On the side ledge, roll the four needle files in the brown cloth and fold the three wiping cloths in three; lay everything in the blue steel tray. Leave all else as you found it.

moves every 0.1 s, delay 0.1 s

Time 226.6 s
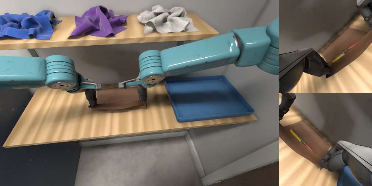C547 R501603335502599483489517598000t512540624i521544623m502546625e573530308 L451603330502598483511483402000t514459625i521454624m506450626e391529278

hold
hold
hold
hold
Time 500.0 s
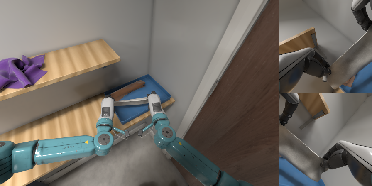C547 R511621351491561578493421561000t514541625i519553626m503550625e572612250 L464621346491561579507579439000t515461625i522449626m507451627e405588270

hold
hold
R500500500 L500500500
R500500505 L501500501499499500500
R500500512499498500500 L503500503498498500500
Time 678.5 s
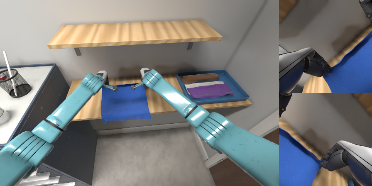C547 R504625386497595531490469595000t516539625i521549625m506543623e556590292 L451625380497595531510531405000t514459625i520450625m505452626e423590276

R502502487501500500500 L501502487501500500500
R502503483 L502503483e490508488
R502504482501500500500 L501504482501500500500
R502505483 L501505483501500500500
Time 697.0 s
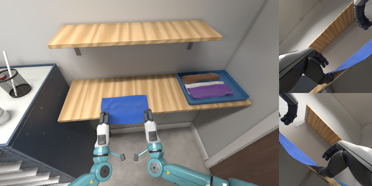C547 R507636335490535593496406535034t515521624i521569625m504570626e572612253 L458636331490535593504594465034t516479624i521430625m504430625e419612230

R501503499i500495500m500495500 L501503499t499496500i500503500m500505500
R500503499t500504500i500495500m500495500 L500503499t499496500i500503500m500505500
R500503499t500504500i500495500m500495500 L500502499t500496500i500503500m500505500
R500502499499500500500t500504500i500495500m500495500 L500502500499500500500t500496500i500503500m500505500
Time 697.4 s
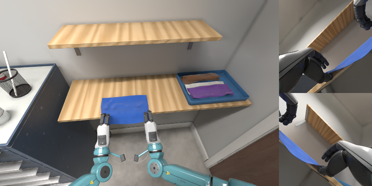C547 R507637334490536593496407536025t515524624i521564625m504565626e572612252 L458638331490536593504593464026t515475624i521433625m504435625e419612230

R500502499t500504500i500495500m500494500 L500502499t500496500i500503500m500505500
R500502499t500504500i500495500m500494500 L500502499t500496500i500503500m500505500
R500503499t500504500i500495500m500494500 L500503499t500496500i500503500m500505500
R500503500t499504500i500495500m500494500 L500503500t500496500i500503500m500505500
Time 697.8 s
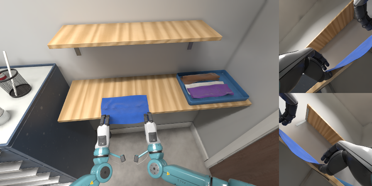C547 R507638334490537593496407536013t516529624i521557626m504558626e572612252 L459639331490537593504593464016t515470624i521438625m504442626e420612230

R500503500499500500500t499504500i500494500m500494500 L500503500499500500500t500496500i500503500m500505499
R500502499t500504500i500494499m500494499 L500502499t500496500i500504500m500505499
R500502499t500505500i500494498m500494499 L500502499t500496500m500505500
Rt500505500i500495499m500495500 Lt500496500i500504500m500504500
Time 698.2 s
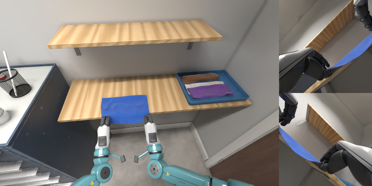C547 R507640334490537592496407537002t515533624i521550625m504550625e571612252 L459640330490537592504593463006t515465624i521441625m504448625e420612230

Rt500505500 Lt500496500i500504500m500504500
Rt500506500 Lt500495500i500504500m500504500
Rt500507499 Lt500495500i500504500
Rt500508499 Lt500494500i500505500
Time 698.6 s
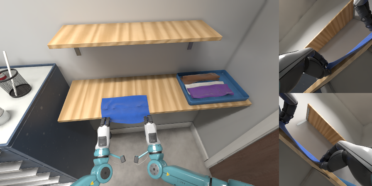C547 R507640334490537592496407537000t515536625i522549625m504547626e571612252 L459640330490537592504593463000t515462625i521445625m504451626e420612230

Rt501508498i499496499m500497499 Lt500493499i500505500
Rt502517494i498490496m500494496 Lt500496499i500506499
Rt503525490i497484493m501491495 Lt500493498i500504499
Rt503528488i497483492m501491494 Lt501484494i499509496m500506496
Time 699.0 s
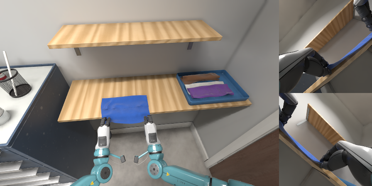C547 R507640334490537592496407537000t514537625i521549625m504547626e571612252 L459640330490537592504593463000t515462626i521448626m504451627e420612230

Lt502475490i498514494m500509495
Ri497485493 Lt503471488i498517492m501511494
Rt503526489m497492495
hold
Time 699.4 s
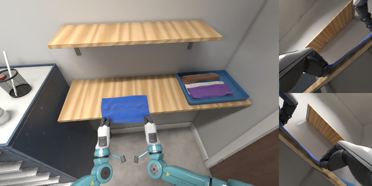C547 R507640334490537592496407537000t515538625i522547625m508547626e571612252 L459640330490538592504593463000t515460625i520448626m503452626e420612230

hold
R501498500498500499500 L499498500498500500500
R501494501495500499500 L499494500495500500500
R501489501492500499500 L499489500492500499500
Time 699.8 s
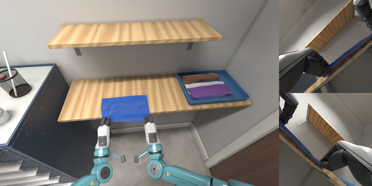C547 R507639334490539591496408539000t513538625i520548625m502546625e572612252 L459639330490539591505592461000t516460625i521448626m505452626e420612229

R500485501490500499500 L498486501490500499500
R500484500488500499500 L499485501488500499500e496500484
R501485500488500499500 L499484500488500499500e499500484
R501485498488500499500 L499485498488500499500
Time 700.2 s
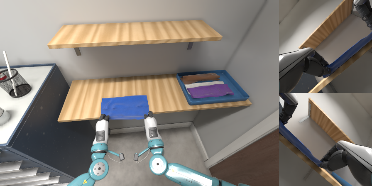C547 R507634334491553584494415553000t513539625i520548625m502546625e576611249 L458634330491553584506585447000t516460625i521448626m505451626e417611224

R501486496488500498500 L499485497488500499500
R502488495488500498500 L499487495488500498500
R502489495488500499500 L499489495488500499500
R502492495490500499500 L499492495490500499500
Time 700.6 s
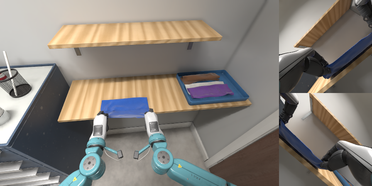C547 R507629332492567574493426567000t513539625i520548625m502546625e579611246 L458629328493567574508574433000t516460625i521448626m505451626e417612220

R501494495492501499500 L499494495492500499500
R502496495493501499500 L499495494493500500500
R501496494493500499500 L499496494493500500500
R502497495493500499500 L499497495493500499500
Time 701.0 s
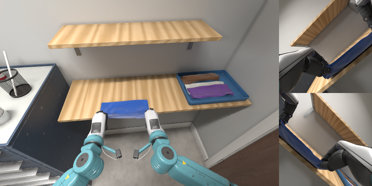C547 R508627329492576565492435575000t513539625i520548625m502546625e579611246 L459627326494576565508565425000t516460625i521448626m505451626e416611220

R502497495494501499500 L499497495493499499500
R502498496495501499500 L499498495494499500500
R501499496496500499500 L499499496496500500500
R501500498497500499500 L499500498498500500500
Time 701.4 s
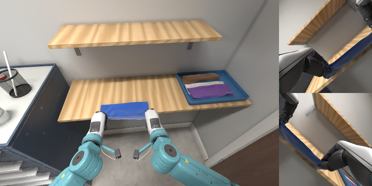C547 R508625326493581558491441580000t514539625i520548625m502546625e579611246 L459626323495581558509558419000t516460625i521448626m505451626e415611221

hold
hold
R500500500497501500500 L499500500496499500500
R500498500493501499500 L500499500492499500500
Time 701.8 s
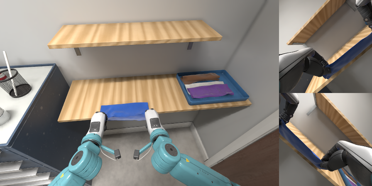C547 R508626326493582556490443582000t514539625i520548625m502546625e579611246 L459626322495582557509557418000t516460625i521448626m505451626e415611221

R500496503489501498500 L500498503488500499500
R500496506486501498500 L499497505486500498500
R499495509484500498500e488498524 L498497508484499499500
R499494512484500498500e486496528 L498497510484500499500
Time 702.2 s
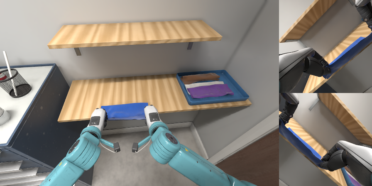C547 R508624327496591542490458590000t514539624i520548625m502546625e576611250 L459625323496591542510542410000t516459625i521448626m505452626e416611227

R499495515484500498500e484495529 L498497513484500499500
R499496516484500498500 L498497514484500498500
R499497516484500498500 L498498514484500498500
R499499516484500498500e487489531 L498499514484500499500
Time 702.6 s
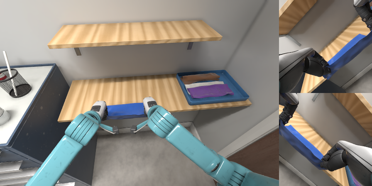C547 R507623332498598520489480597000t513540624i520548625m502546625e569609262 L459624328499598520510520403000t516459625i521448626m505452626e419610240

R498500516484501498500e492484535 L498500514484500499500
R498501517484501498500e494481536 L498502515484500498500
R499502518484500499500e495480534 L498502515484500498500e502485533
R499503517485500499500e495479531 L498503514484500498500e497481534
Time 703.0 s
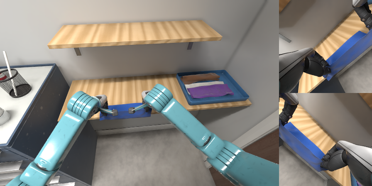C547 R506623337501600496489504599000t513540624i520548625m502547625e565603275 L458625333501600496510496401000t516459625i521448626m505452626e422606253

R499503516486500499500e496479528 L498503514486500499500e495480530
R499505516488500498500e496479525 L498505513488500499500e496481526
R500508515489501498500e496480522 L498506512490499499500e499484521
R500510514490501499500e496482519 L498508512490499499500e501485518
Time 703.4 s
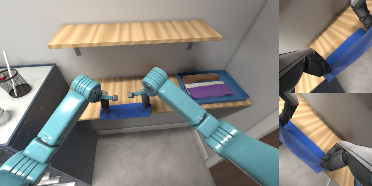C547 R506624343503597477489523597000t513540624i520548625m502547625e563595287 L458626337503597477510476403000t516459625i521448626m505452626e421598266

R500511514491500499500e494484516 L498509511491500499500e502485517
R500511513492500499500e492485513 L498509511491500499500e502486516
R499510512493501499500 L498508510493500499500e503487514
R500510510494501499500 L498508508494500499500e503489512
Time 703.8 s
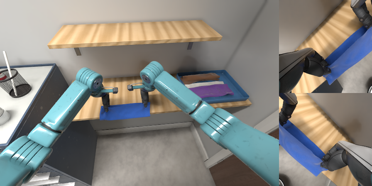C547 R505628348504593464489537592000t513540624i520548625m502547625e560588294 L457629341504593463509463408000t516459625i521448626m505452626e422592274

R500510509495500499500 L499508507495500500500e502490510
R500509508495500500500 L499508507496500500500e503490510
R501507506496500500500 L498506506497500500500
R501505504 L499504503497500500500
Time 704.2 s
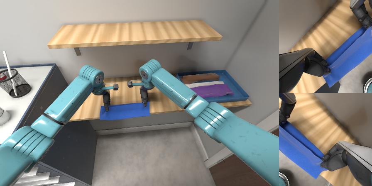C547 R505632351505590456490544589000t513540624i520548625m502547625e555584297 L457632344505590456509456411000t516459625i521448626m505452626e424587278

R501503502 L499502501
R501501501500500499500
hold
L499501500
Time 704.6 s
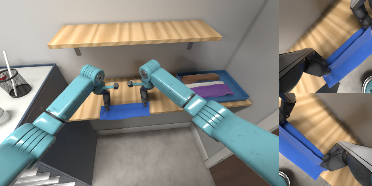C547 R505633352505589455490545589000t513540624i520548625m502547625e553583298 L457633345505589454509454412000t516459625i521448626m505452626e425586280

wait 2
R500501501t504523490i499485493m502493496 L499501501t502476489i499516493m500509495
R500501502t503510496i500497498m501502499 L499501502t501489495i500505497m499498498
Rt502491500i501515501m501517501 L499501502t499509499i499488500m499485500
R500500502t502479501i501522501m501521501 L499500502t498521500i498480500m500475500
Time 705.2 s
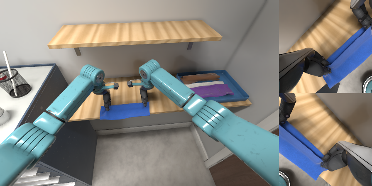C547 R505633352505589455490545589000t513541624i520549625m502548625e553583298 L457633345505589454509454412000t517459625i524448626m504452626e425585280

R500500502t502476501i500522500m501523500 L499500502t499524500i499480499m501477500
R499500502t500484500i500516499m501515499 L500500502t500517500i499486499
Rt500494499i500507499m501508499 Lt500506500i499494500
R500499501i500502500m501502500 L501499501m500499500
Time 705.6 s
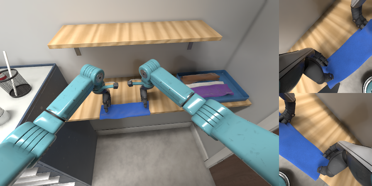C547 R505633353506589455490545589033t515522625i521570626m503570626e553582298 L456633346505589454509454412034t515478625i522429625m504428625e425585281

R500498501 L500498501
R500498500 L500498500
R500497500t500500501 L500497500
R500497500 L500497500
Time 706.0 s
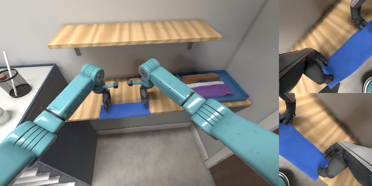C547 R505633353506589455490545589040t515519624i521574625m504574625e552582298 L457633346505589455509454412040t515481625i521426626m504426625e426585281

R500496501 L500496501
R500495501 L500495501
R500494500501500500500 L500494500501500500500
R500494500502500501500 L500494500502500500500
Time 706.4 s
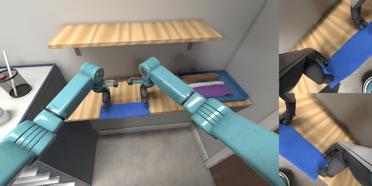C547 R505631354505589455490545589040t515519625i521574626m504574625e553581299 L457631346505589455509454412040t515481625i521426626m504426625e426584281

R500494499502500501500 L500494500503500500500
R500494499503500500500 L500494499504500500500
R500491498507500500500 L500491498507500500500
R500488496510500501500 L500488498510500501500
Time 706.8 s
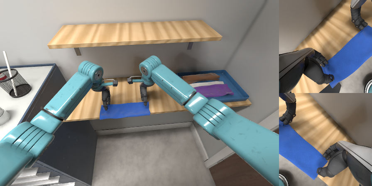C547 R505628354505591458490542590040t515519625i521574626m504574625e554582298 L457628346505591459509458410040t515481625i521426626m504426625e424585280

R501487491513500502500 L500487496513500502500
R502489487516500502500 L501489494516500502500
R502493485518500502500 L501493491518500502500
R501498484518500502500 L501497489518500502500
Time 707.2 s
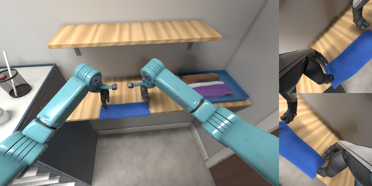C547 R505624351503597476489524597040t515519625i521574626m504574625e562588294 L457624346503597476510476403040t515481625i521426626m504426625e418589275

R501500484518500502500 L501500486518500502500
R501501484518500501500 L501501484518500501500
R500500484518500502500 L501501483518500501500
R500501484518500502500e517511482 L501501482518500502500e486511472
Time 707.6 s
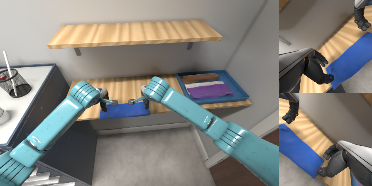C547 R506623345500600503489497599040t515519625i521574626m504574625e571595286 L457623341500600503510503401040t515481625i521426626m504426625e412597263

R501501484518500502500 L502501482518500502500
R501502484518500502500 L502501483518500502500
R500503484518500502500 L501502483518500502500
R500504484518500502500 L501504483518499502500
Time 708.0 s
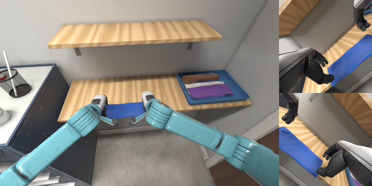C547 R506623340497595530490470595040t515519625i521574626m504574625e578600277 L458623335497595530510530405040t515481625i521426626m504426625e407601250

R500507483518500502500 L501508483518500502500
R501510483518500501500 L501510483518500502500
R501513483518500501500e507508479 L501513483518500502500e499506469
R501516485518500502500e505506481 L501516485519500502500e501505472
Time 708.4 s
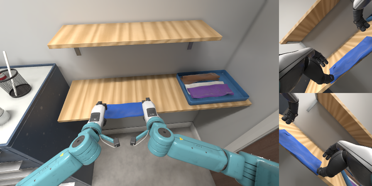C547 R506625333494584553491446584040t515519625i521574626m504574625e582604267 L458625328495584553509554416040t515481625i521426626m504426625e405605236

R501517488519500502500e501506483 L501518488519500502500e504505477
R500518492519500502500 L501519491518500502500
R499522496517500502500 L500521497516500502500
R499525500514500501500 L500524501514500502500
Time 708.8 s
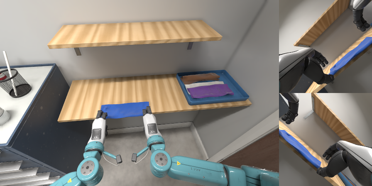C547 R506631329492567574493426566040t515519625i521574626m504574625e582607260 L458632324492567574508574433040t515481625i521426626m504426625e406607227

R499521503510500501500 L500521503511500501500
R500516503507500501500 L500516503508500500500
R500508502 L500508502504500500500
hold
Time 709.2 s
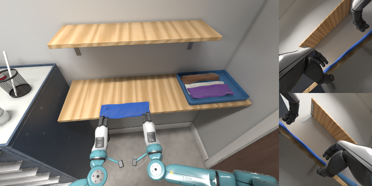C547 R506640330491554584494416553040t515519625i521574626m504574625e577609258 L458640325492554584506584447040t515481625i521426626m504426625e411609227

R500500500
L500500500
R500500501 L500500501
R500500504 L501500504499500500500
R500500509499500500500 L501499509
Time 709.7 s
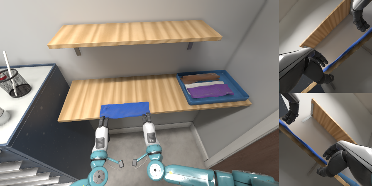C547 R506641330491553584494415553040t515519625i521574626m504574625e577609258 L458640325491553584506585447040t515481625i521426626m504426625e411609228

R500499513498500500500 L501499513498500500500
R499499515497500500500 L502498516497500500500
R499499514497500500500 L501498516497500500500
R499499513498500499500 L501498513498500500500
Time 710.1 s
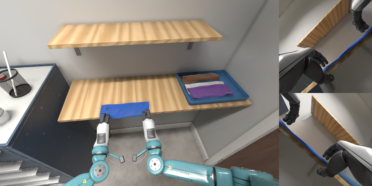C547 R505640334491555583494416554040t515519625i521574626m504574625e576608260 L459640329492555583506584445040t515481625i521426626m504426625e413610231

R500499511498500499500 L501499511498500500500
R500499509 L500499509
R500499508 L499499508
R499499506 L499499506
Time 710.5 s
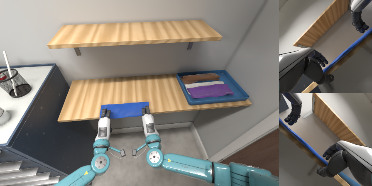C547 R505640339492558581494418557040t515519625i521574626m504574625e576608263 L459640335491558581506582443040t515481625i521426626m504426625e414610234

R499499504 L500499505
hold
R500500501
hold
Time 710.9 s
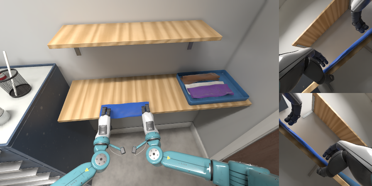C547 R505640341492558581494418557040t515519625i521574626m504574625e575607264 L459639337491558581506582443040t515481625i521426626m504426625e415609235

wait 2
R500499500t500506500i500494500m500495500 L500499500t500494500i500506500m500505500
R500498499 L500498499
Rt500506500i500494500m500495500 Lt500494500i500506500m500505500
R500499499t500506500i500494500m500495500 L500499499t500495500i500506500m500505500
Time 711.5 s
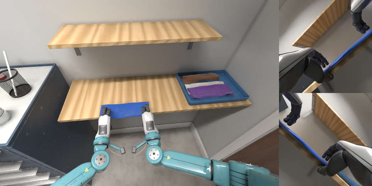C547 R505639341492558581494418557031t515524625i521569626m504570625e575607264 L459639337491558581506582443031t515476625i521431626m504430625e414609235

R500498499t500505500i500494500m500495500 L500498499t500495500i500506500m500505500
R500498499t500505500i500494500m500495500 L500498499t500495500i500506500m500505500
R500498499t500505500i500494500m500495500 L500498499t500495500i500506500m500505500
R500498499t500506500i500494500m500495500 Lt500495500i500506500m500505500
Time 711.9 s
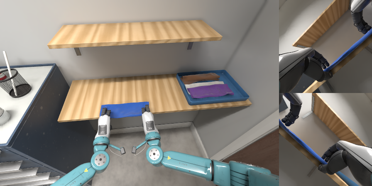C547 R505639341492558581494418557019t515530625i521562626m504564625e576607263 L459638336491558581506582443019t515470625i521437626m504436625e414609235

Rt500506500i500494500m500495500 L500498499t500495500i500506500m500505500
R501499499t500506500i500494500m500495500 Lt500499500i500507500m500505500
R501498499i500494500m500495500 L500498499i500507500m500505500
R500498499t500500499i500493500m500495500 Li500507499m500505500
